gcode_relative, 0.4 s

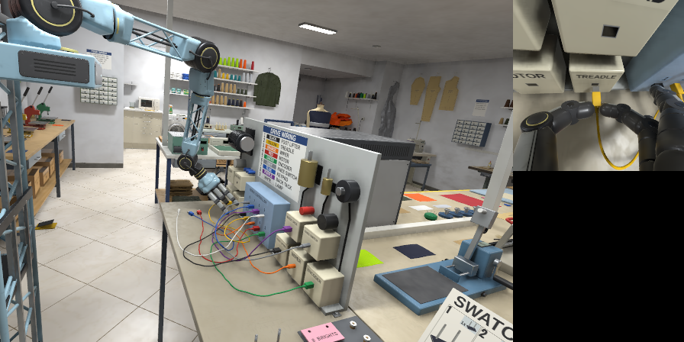R 706 275 67, 69 -18 -70, -13 -98 13, 7, tips 0 -18 159, 30 95 176, 0 12 161, -30 95 176. Base. Camera 230 -982 565, 43 87 -24, 90 -41 11

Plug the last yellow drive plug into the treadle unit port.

G91 G1 X8.5 Y-0.6 Z-0.3 A0.6 B0.2 C0.9 S0.0
